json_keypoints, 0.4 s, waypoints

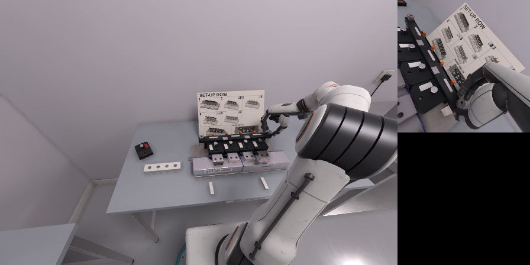R 550 -307 958, 1 -2 -100, 87 49 0, 30, tips 21 41 177, 33 92 178, 9 92 178, -14 57 94, -31 55 85. Base. Head -6 42. Camera 24 146 1457, 74 -8 -67, -10 -99 0
{"arm": {"points": [549.3, -304.4, 1077.5, 528.6, -318.7, 957.6, 571.7, -294.3, 957.5], "thumb": [21.4, 41.1, 176.6], "index": [33.4, 91.8, 177.9], "middle": [8.6, 92.0, 178.0], "ring": [-14.0, 57.1, 93.8], "little": [-30.5, 55.2, 84.6]}, "base": [0.0, 0.0, 0.000], "head": [-0.104, 0.733]}

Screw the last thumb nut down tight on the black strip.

{"arm": {"points": [551.1, -307.2, 1077.1, 542.0, -331.5, 957.3, 559.2, -284.8, 956.8], "thumb": [21.6, 41.1, 176.5], "middle": [8.6, 91.9, 178.1], "ring": [-14.0, 57.8, 93.4], "little": [-30.3, 55.3, 84.7]}, "base": [-0.1, 0.0, 0.000]}
